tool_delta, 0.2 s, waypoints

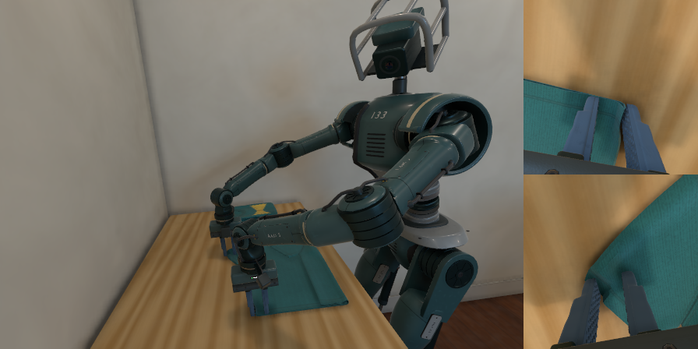R -154 495 905, 3 100 2, 99 -3 10, 23. L -44 496 602, 4 100 -1, -99 4 -10, 24. Base. Camera 510, -2 23 97, 100 7 0

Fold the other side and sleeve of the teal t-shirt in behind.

R500504504499500500498 L501497503500500500497 B500500500
